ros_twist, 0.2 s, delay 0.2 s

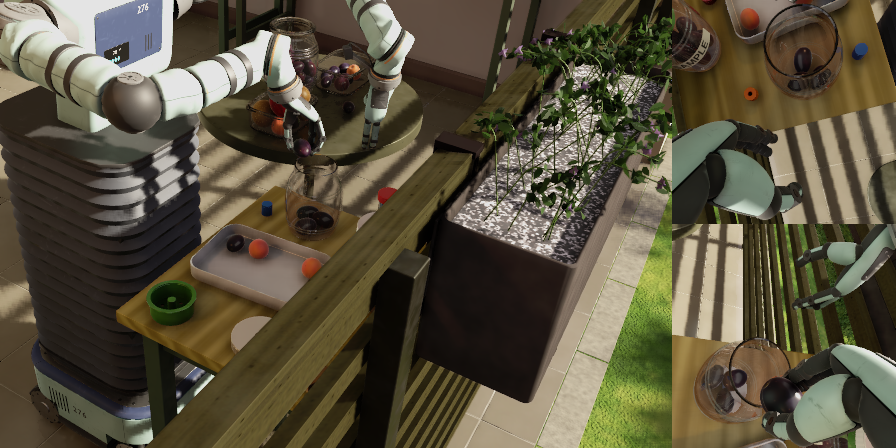R 462 48 220, -13 -18 -97, 66 71 -23, 29, tips 13 34 104, 17 76 108, 3 74 106. L 522 243 219, -42 60 -68, -36 58 73, 50, tips 13 -38 102, 19 -101 98, 3 -99 104. Base. Camera 1127 -1040 939, -37 73 -58, 86 50 8

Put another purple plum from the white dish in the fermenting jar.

right_twist: {linear: {x: 0.008, y: 0.037, z: -0.044}, angular: {x: -0.05, y: 0.03, z: 0.01}}
right_gripper: {position: 0.014}
right_thumb: {thumb_x: 0.000, thumb_y: 0.000, thumb_z: 0.000}
right_index: {index_x: 0.000, index_y: 0.000, index_z: 0.000}
right_middle: {middle_x: 0.000, middle_y: 0.000, middle_z: 0.000}
left_twist: {linear: {x: 0.000, y: 0.002, z: 0.000}, angular: {x: -0.01, y: 0.00, z: 0.00}}
left_gripper: {position: 0.050}
left_thumb: {thumb_x: 0.000, thumb_y: 0.000, thumb_z: 0.000}
left_index: {index_x: 0.000, index_y: 0.000, index_z: 0.000}
left_middle: {middle_x: 0.000, middle_y: 0.000, middle_z: 0.000}
cmd_vel: {linear: {x: 0.000, y: 0.000}, angular: {z: 0.00}}
